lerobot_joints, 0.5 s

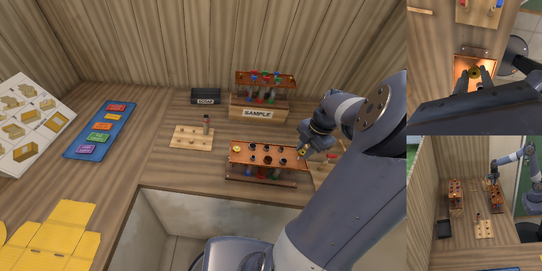R joints 18 27 89 0 64 -135, 466 -133 173, 0 0 -100, -89 -45 0, 28. Torso joints 518. Base. Camera 19 166 702, 66 11 -74, 17 -99 0
{"j1.pos": 18.2, "j2.pos": 26.9, "j3.pos": 89.2, "j4.pos": 0.1, "j5.pos": 63.8, "j6.pos": -135.1, "grip.pos": 26, "t1.pos": 517.9, "forward.pos": 0.0, "left.pos": 0.0, "turn_left.pos": 0.0}

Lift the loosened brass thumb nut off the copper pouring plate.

{"j1.pos": 15.0, "j2.pos": 30.5, "j3.pos": 76.0, "j4.pos": -0.1, "j5.pos": 73.3, "j6.pos": -109.7, "grip.pos": 18, "t1.pos": 517.8, "forward.pos": -0.1, "left.pos": 0.2, "turn_left.pos": 0.0}
